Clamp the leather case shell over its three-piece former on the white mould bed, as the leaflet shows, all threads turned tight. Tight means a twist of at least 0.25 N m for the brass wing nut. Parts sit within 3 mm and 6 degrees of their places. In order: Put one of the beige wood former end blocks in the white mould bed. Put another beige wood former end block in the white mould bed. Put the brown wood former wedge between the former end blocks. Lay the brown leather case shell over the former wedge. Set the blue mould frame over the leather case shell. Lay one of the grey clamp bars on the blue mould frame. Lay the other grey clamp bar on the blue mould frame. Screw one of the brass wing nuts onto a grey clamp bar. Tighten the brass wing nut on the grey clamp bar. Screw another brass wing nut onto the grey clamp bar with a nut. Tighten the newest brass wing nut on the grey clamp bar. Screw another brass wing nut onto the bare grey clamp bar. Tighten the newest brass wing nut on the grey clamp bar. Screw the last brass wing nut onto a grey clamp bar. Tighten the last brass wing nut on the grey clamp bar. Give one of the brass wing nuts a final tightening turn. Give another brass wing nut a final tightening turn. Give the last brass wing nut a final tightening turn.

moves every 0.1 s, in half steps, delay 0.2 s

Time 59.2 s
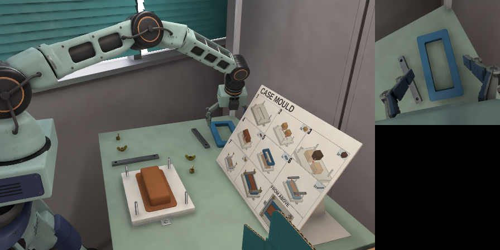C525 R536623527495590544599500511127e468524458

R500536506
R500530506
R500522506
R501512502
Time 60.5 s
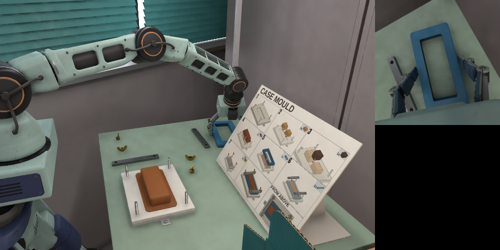C525 R535634529495590543600500510104e469534460

R500486500500500500490
R500460500500500500490
R501430497
R500414494500498500500
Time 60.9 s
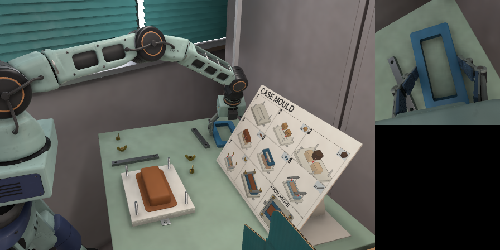C525 R535632529495590543600501510103e469531460

R482420485500496500500
R449444475500494500500
R419472468500494500500
R402488468498494501500
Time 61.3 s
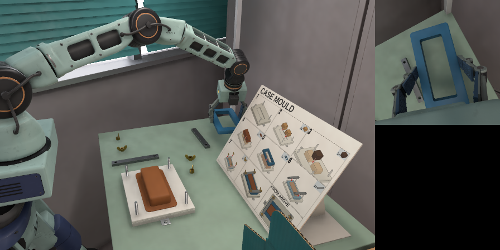C525 R534617528495590543599500511103e466520459

R404498461498494501500
R409500451499492503500
R419500437499492503500
R430500425499494503500
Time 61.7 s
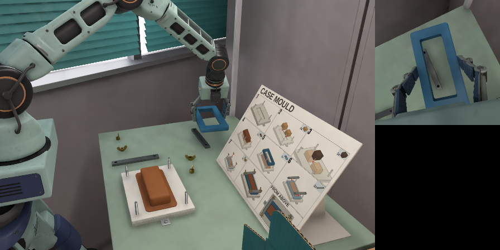C525 R516613521495590544599499515103e456499456

R442502416499494503500
R454502410499494503500
R461502404498494501500
R465500404498494501500
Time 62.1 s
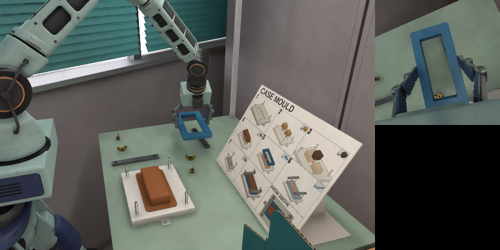C525 R498613503492590543598499520103e451484445

R464500402499494503500
R466500402499494503500
R466500402498494501500
R466502402498494501500
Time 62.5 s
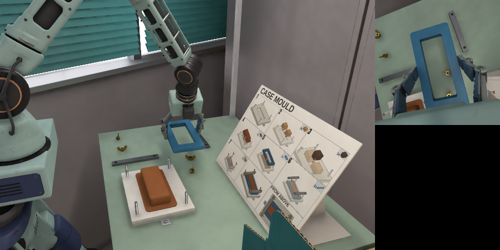C525 R491614484491590543597499524103e450478436

R466502402
R466502402501496502500
R466500406500494500500
R466502406498496501500
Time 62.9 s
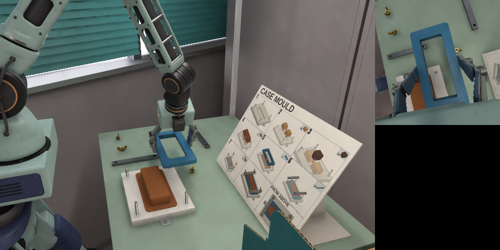C525 R483614460489590542596499527103e449472423

R468506412
R471510421
R478516442
R484522465
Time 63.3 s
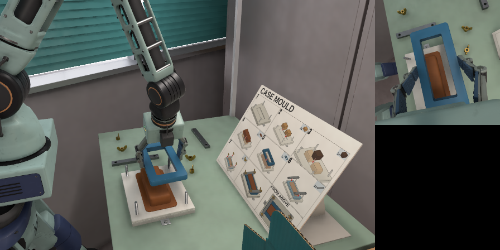C525 R475614441488590542596499530103e449471414

R490522484
R496512495
hold
hold
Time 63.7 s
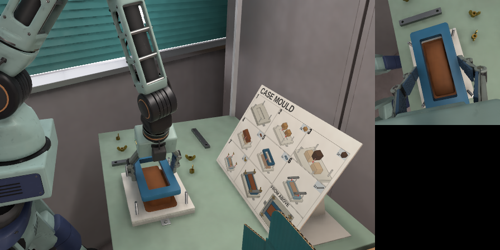C525 R472619434488590542595499530103e452472412

R501504497
R501512497501498502500
R502516499
R502514499
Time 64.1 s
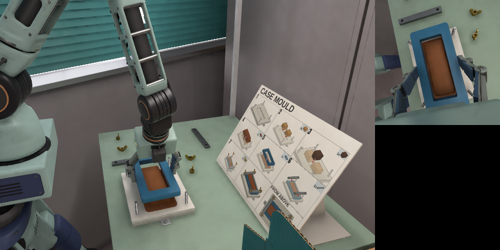C525 R472619434488590541595499530103e453474412

R502514499
R500514500
R500516500
R500516500
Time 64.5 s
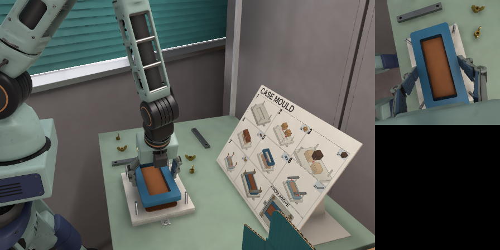C525 R473623434487590542595500531103e456476411

R499516498
R499514498
R500512500
R500508500
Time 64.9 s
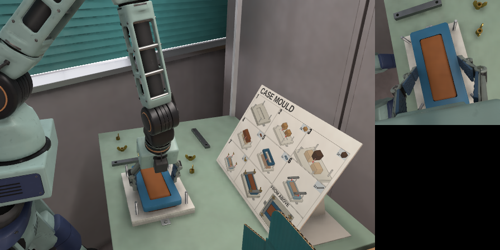C525 R473627434487590542595500531103e460479410

hold
hold
R500504500500500500519
hold
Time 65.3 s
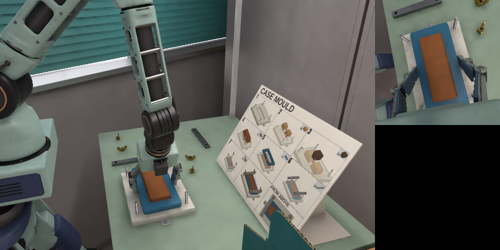C525 R473628434486590542595500530103e460480411

hold
hold
hold
hold
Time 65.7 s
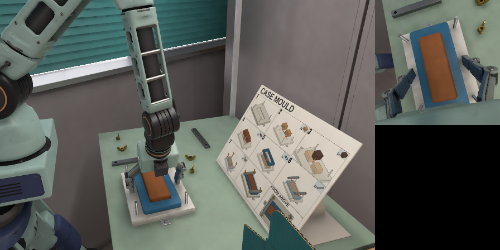C525 R473628434486590542595500530122e461480410

R501484502
R501458504
R506442519
R515442544
R526454569503500501500
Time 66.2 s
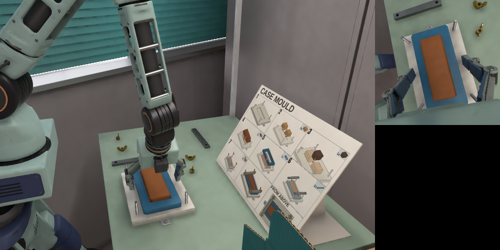C525 R473622434487590542595500530122e454474412

R534474588505500502500
R539490595
R537498597504500501500
R536502600506500500500
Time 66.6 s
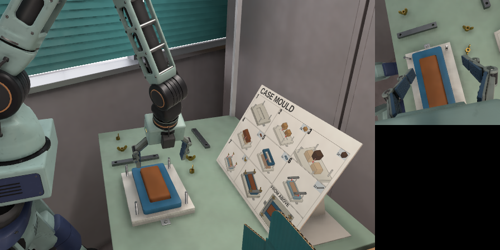C525 R479614450486589543595501530122e451473420

R538504599
R538504599504500501500
R538502599506500500500
R539502596
